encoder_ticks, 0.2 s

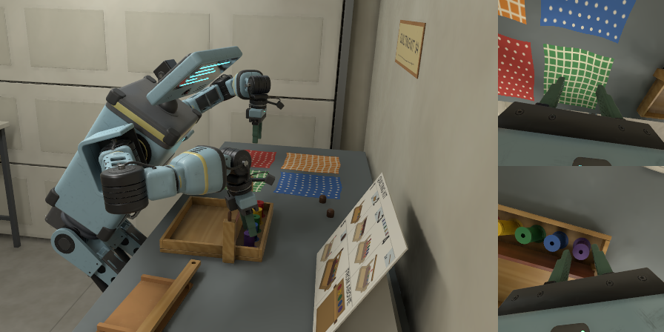R joints 142 71 -102 124 92 -78 26, 470 -309 77, 21 11 -97, 46 -89 0, 39. L joints 154 59 -97 119 -67 99 56, 422 274 182, -1 0 -100, -9 -100 0, 59. Torso joints 299. Base. Camera 601 -1490 662, -11 94 -32, 99 13 3
3664,2854,886,3455,3091,1156,2340,39,3806,2723,942,3403,1288,3178,2682,59,299,0,0,2048

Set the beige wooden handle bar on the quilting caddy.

3690,2856,917,3417,3148,1104,2256,39,3806,2722,942,3403,1288,3178,2683,59,299,0,0,2048
